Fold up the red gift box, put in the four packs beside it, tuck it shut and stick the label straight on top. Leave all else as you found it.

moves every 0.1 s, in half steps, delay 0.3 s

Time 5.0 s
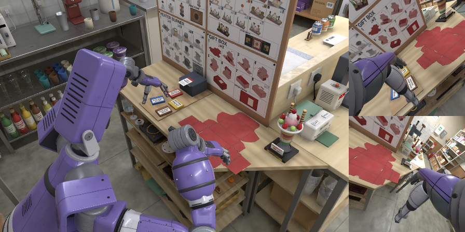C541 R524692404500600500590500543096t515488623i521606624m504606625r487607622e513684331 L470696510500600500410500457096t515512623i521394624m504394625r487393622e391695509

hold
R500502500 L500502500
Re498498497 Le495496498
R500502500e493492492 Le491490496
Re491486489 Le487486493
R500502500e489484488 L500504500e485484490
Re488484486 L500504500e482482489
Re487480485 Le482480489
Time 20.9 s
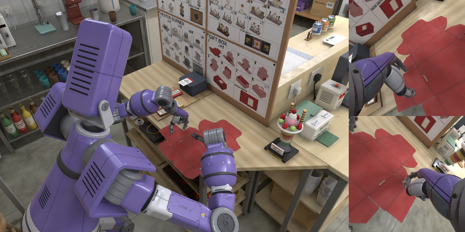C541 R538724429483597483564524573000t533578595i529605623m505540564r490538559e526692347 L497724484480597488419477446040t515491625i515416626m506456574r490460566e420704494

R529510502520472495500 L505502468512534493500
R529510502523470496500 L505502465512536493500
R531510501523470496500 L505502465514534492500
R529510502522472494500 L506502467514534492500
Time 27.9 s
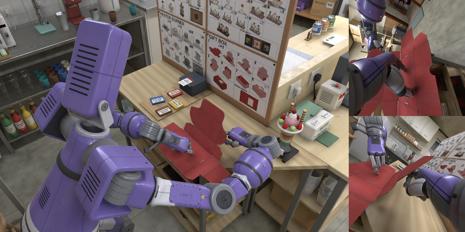C541 R549719451474591533443458570000t533578595i529610621m505540564r490538559e527691369 L502731456525582552409502540040t514490624i514415625m506457574r490459566e415709491

R462544485480492481500 L498514501524500493500i503498500
R469538485486496487500 L499512503518500495500t505500500i503501500
R476526486 L498512501510500497500i502503501
R480516486i501499500 L499510503504500500500t506500500i502505501
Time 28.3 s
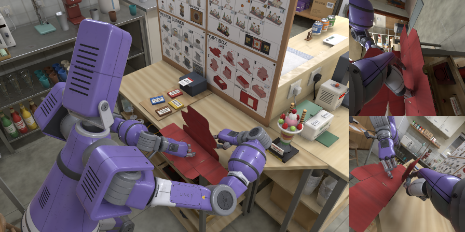C541 R540724447483597517430476568000t533578595i528611621m505540564r490538559e527692366 L502732456530568567409501540045t512491625i514407625m506457574r490459566e416711488

R481516487e496508477 L499510503i502507501
R491510492i502498501e500502484 Lt507499500i502508500
Lt508499500i503509500
Lt508498500i502510500
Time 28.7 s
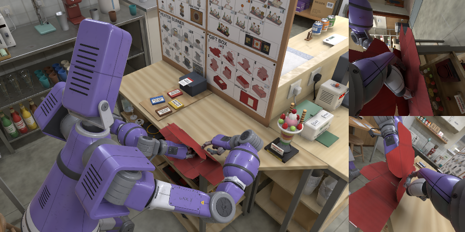C541 R535728444485598514429480568000t533578595i528610621m505540564r490538559e526694361 L502732456532564570409501541045t512492624i515408625m506457574r490459566e416712487

Lt509497501i503510501
R497502499500498500500 L499510503499498503500i502510501
Ri503498500 Lt509497501
R500502500i503498500 Li502509500
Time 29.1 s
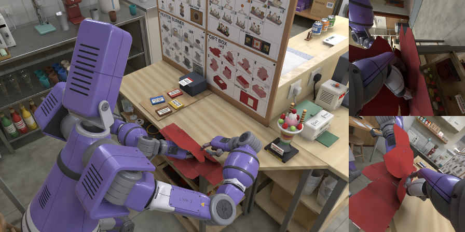C541 R535729444485598514430480568000t533578595i528611621m505540564r490538559e526694361 L502732456532564570409501541043t513492624i515412625m506457574r490459566e416712488

Ri504498500 Lt510496500
Lt510495500
hold
Ri503497501 Lt511495499r500501501
hold
Lt511494499
Ri503497501 Lt511494500
hold
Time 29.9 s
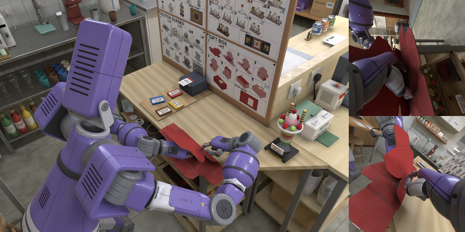C541 R535729444485598514430479568000t533578595i528610621m505540564r490538559e526694361 L502732456532563570409501541040t514492624i515417625m506457574r490460567e416712487

hold
Lt511494501r500499500
Li503504501
Ri503497502 Lt510493501r500499499
Li502503500
Li502503500
Ri504499500
Li502502500
hold
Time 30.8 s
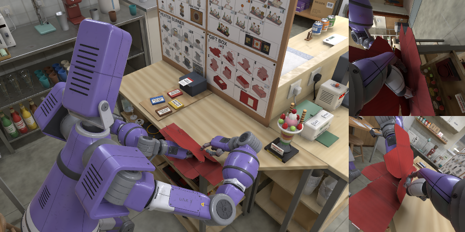C541 R535728444485598514430479568000t533578595i529610622m505540564r490538559e526694361 L502732456532563571409501541039t514491625i515417626m506457574r490459566e417712487

Lt510493499r500500501
Li502501500
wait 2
Ri503499500
Lt509494500r500501500
Li502501500
Ri503499500
Li502500501
hold
Lr500499500
Re491514508
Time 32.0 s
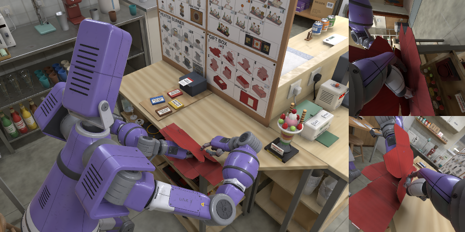C541 R535729444485598514430479568000t533578595i529610621m505540564r490538559e526694361 L502732456532563571409501541039t514490624i515417626m506457574r490460566e416712487

Re480528518
Re474534524 Lt509494501
Re474534526 Li502499500
Re473532529 Li501499500
Re476528527
